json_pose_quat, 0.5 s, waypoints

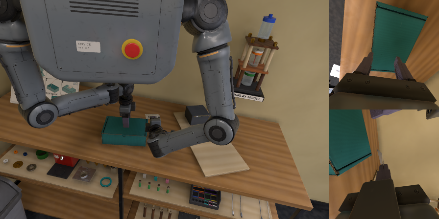R 322 -171 145, 98 2 -21, 21 2 98, 0. L 311 -36 141, 9 -5 -99, 99 -8 10, 60. Base. Camera -571 -55 836, 81 -15 -57, -12 -99 10
{"right": {"position": [0.322, -0.171, 0.145], "rotation": [0.445, 0.540, 0.561, 0.443], "gripper": 0.000}, "left": {"position": [0.311, -0.036, 0.141], "rotation": [0.052, 0.736, 0.675, 0.016], "gripper": 0.060}, "base": [0.000, 0.000, 0.000]}

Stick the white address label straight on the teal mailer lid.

{"right": {"position": [0.296, -0.060, 0.136], "rotation": [0.463, 0.573, 0.525, 0.425]}, "left": {"position": [0.392, 0.019, 0.152], "rotation": [0.111, 0.731, 0.673, -0.025], "gripper": 0.000}}
